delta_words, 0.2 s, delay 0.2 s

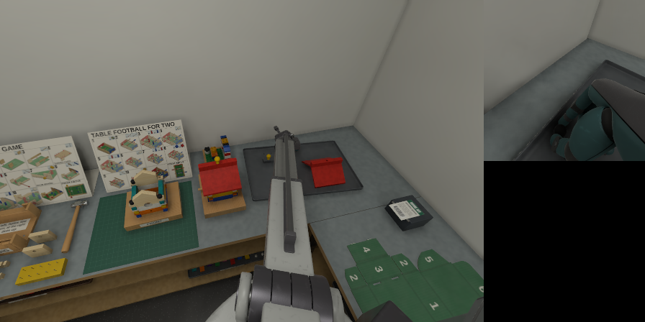R 269 895 967, -16 91 37, 92 1 38, 0, tips 16 34 122, 16 62 122, 7 34 82, -9 30 74, -18 31 65. Base. Head -36 46. Camera 912, 0 72 69, 100 0 0

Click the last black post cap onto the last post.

R up 8 tipaway 0 open 1t500505499i501495499m500499496r500499495l501500497 B500500500 E501500
